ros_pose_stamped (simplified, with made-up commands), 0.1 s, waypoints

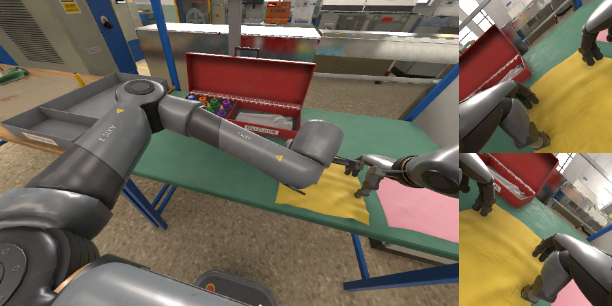R 469 -282 29, 0 2 -100, 100 -3 0, 62, tips 17 8 124, 27 86 125, 6 86 124, -13 40 67. L 478 -103 32, 0 0 -100, -100 1 0, 62, tips 17 -7 124, 27 -86 125, 6 -85 125, -13 -40 67. Base. Head 14 46. Camera 129 20 417, 68 17 -72, 25 -97 0
right_pose: {position: {x: 0.4695, y: -0.2817, z: 0.0292}, orientation: {x: -0.717, y: -0.697, z: -0.004, w: 0.006}}
right_gripper: {position: 0.0619}
right_thumb: {thumb_x: 0.0169, thumb_y: 0.0075, thumb_z: 0.1236}
right_index: {index_x: 0.0271, index_y: 0.0860, index_z: 0.1246}
right_middle: {middle_x: 0.0056, middle_y: 0.0859, middle_z: 0.1243}
right_ring: {ring_x: -0.0131, ring_y: 0.0404, ring_z: 0.0666}
left_pose: {position: {x: 0.4783, y: -0.1033, z: 0.0322}, orientation: {x: 0.702, y: -0.712, z: -0.001, w: 0.003}}
left_gripper: {position: 0.0621}
left_thumb: {thumb_x: 0.0170, thumb_y: -0.0071, thumb_z: 0.1240}
left_index: {index_x: 0.0271, index_y: -0.0859, index_z: 0.1252}
left_middle: {middle_x: 0.0056, middle_y: -0.0854, middle_z: 0.1249}
left_ring: {ring_x: -0.0131, ring_y: -0.0402, ring_z: 0.0670}
base: {forward: 0.0000, left: 0.0000, turn_left: 0.000}
head: {pan: 0.249, tilt: 0.798}

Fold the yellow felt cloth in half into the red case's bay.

right_pose: {position: {x: 0.4738, y: -0.2827, z: 0.0192}, orientation: {x: -0.717, y: -0.697, z: -0.005, w: 0.005}}
right_gripper: {position: 0.0620}
right_thumb: {thumb_x: 0.0170, thumb_y: 0.0074, thumb_z: 0.1236}
right_index: {index_x: 0.0266, index_y: 0.0862, index_z: 0.1245}
right_middle: {middle_x: 0.0056, middle_y: 0.0861, middle_z: 0.1244}
right_ring: {ring_x: -0.0132, ring_y: 0.0404, ring_z: 0.0667}
left_pose: {position: {x: 0.4846, y: -0.1037, z: 0.0202}, orientation: {x: 0.702, y: -0.712, z: 0.001, w: 0.002}}
left_gripper: {position: 0.0612}
left_thumb: {thumb_x: 0.0171, thumb_y: -0.0072, thumb_z: 0.1240}
left_index: {index_x: 0.0269, index_y: -0.0861, index_z: 0.1252}
left_middle: {middle_x: 0.0056, middle_y: -0.0856, middle_z: 0.1250}
left_ring: {ring_x: -0.0132, ring_y: -0.0404, ring_z: 0.0665}
head: {pan: 0.256, tilt: 0.794}
